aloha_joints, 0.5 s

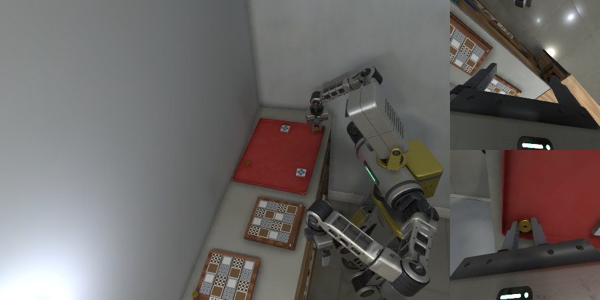R joints 66 128 -103 103 -81 56 -110, 95 -604 20, 0 0 -100, 99 -16 0, 26. L joints 120 50 -92 103 -67 105 -125, 401 221 298, 0 0 -100, 0 100 0, 110. Torso joints 408. Base. Camera 649 830 1466, -2 -71 -71, -97 19 -16
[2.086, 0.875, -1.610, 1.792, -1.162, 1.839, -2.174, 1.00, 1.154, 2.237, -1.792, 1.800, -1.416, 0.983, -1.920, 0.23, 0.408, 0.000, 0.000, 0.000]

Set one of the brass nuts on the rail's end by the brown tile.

[2.088, 0.873, -1.609, 1.787, -1.160, 1.843, -2.176, 1.00, 1.108, 2.295, -1.569, 1.993, -1.421, 1.130, -1.960, 0.14, 0.406, 0.000, 0.000, 0.000]
